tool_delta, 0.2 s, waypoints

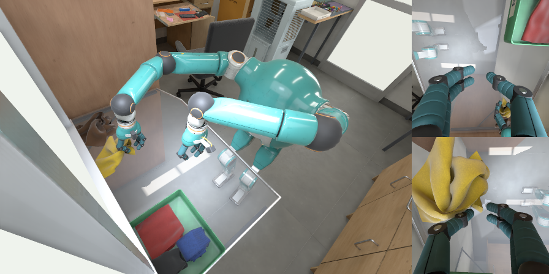R -220 696 469, -3 100 -1, 74 3 67, 22, tips 0 -20 146, 12 19 146, -12 19 146. L 17 589 384, -6 100 -1, -77 -5 -64, 20, tips 0 19 145, 12 -18 146, -12 -18 146. Base. Camera 1574, 9 78 62, 99 -12 0

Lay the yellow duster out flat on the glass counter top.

R500500508500500500501t500501500i500500500m500500500 L500500500500500500501t500501500i500499500
